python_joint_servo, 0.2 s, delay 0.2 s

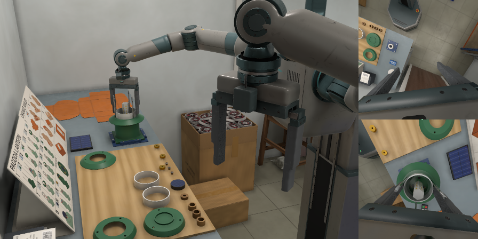R joints 93 72 -107 70 -84 77 -65, 564 -683 142, 0 0 -100, 89 -46 0, 104. L joints 126 72 -100 106 -72 110 -111, 478 477 438, 0 0 -100, -54 84 0, 128. Torso joints 764. Base. Camera 748 1001 770, -24 -90 -38, -96 27 -2
right.servo_j([1.616, 1.251, -1.869, 1.225, -1.471, 1.335, -1.131])
right.gripper.move(0.104)
left.servo_j([2.207, 1.261, -1.745, 1.857, -1.258, 1.922, -1.930])
left.gripper.move(0.128)
torso.move(0.764)
base.move(0.000, 0.000, 0.000)

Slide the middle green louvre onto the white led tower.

right.servo_j([1.682, 1.265, -1.844, 1.244, -1.487, 1.422, -1.124])
